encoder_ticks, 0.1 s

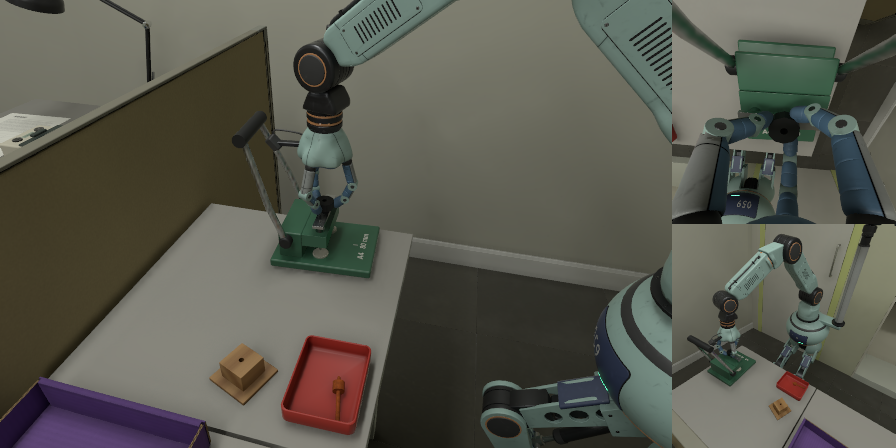R joints 12 31 86 3 52 99, 527 -117 110, 1 0 -100, -38 -92 0, 27, tips 0 -22 145, 22 4 145, -13 17 145. Torso joints 162. Base. Camera 325 568 557, 21 -79 -57, -97 -26 0
2188,2397,3027,2082,2638,3171,27,0,-22,145,22,4,145,-13,17,145,162,0,0,2048

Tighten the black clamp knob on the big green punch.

2187,2397,3022,2080,2648,3156,14,0,-18,144,16,2,143,-9,13,142,162,0,0,2048
